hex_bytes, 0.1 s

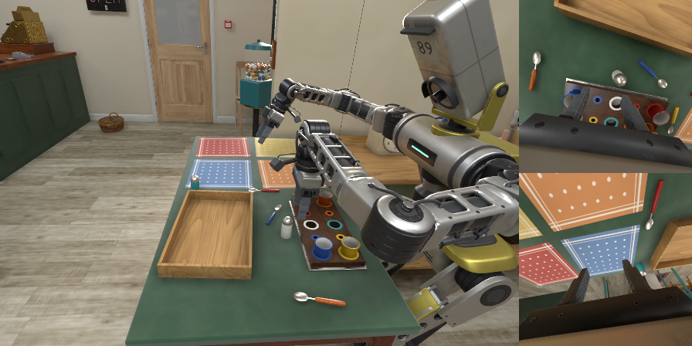R 21 383 1032, -47 88 -5, 11 0 -99, 60. L 125 424 619, -6 100 0, -6 0 100, 56. Base. Camera 543, 2 46 89, 100 -4 0

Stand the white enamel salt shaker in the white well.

80080080080080080074584687385B7FF7BD7EC7E0800800800
